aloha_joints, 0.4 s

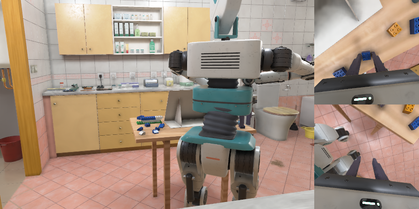R joints 78 33 -104 134 -112 83 48, 259 -100 105, 0 0 -100, 83 -56 0, 46. L joints 83 23 -117 97 78 -62 92, 410 93 18, 0 0 -100, 22 -98 0, 42. Torso joints 385. Base. Camera -1100 -186 475, 88 42 -19, 43 -90 -1
[1.442, 0.403, -2.040, 1.699, 1.360, -1.077, 1.600, 0.33, 1.368, 0.570, -1.820, 2.346, -1.948, 1.442, 0.840, 0.36, 0.385, 0.000, 0.000, 0.000]

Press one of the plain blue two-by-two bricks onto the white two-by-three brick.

[1.449, 0.407, -2.036, 1.706, 1.364, -1.082, 1.601, 0.16, 1.368, 0.570, -1.820, 2.346, -1.948, 1.442, 0.841, 0.36, 0.385, 0.000, 0.000, 0.000]
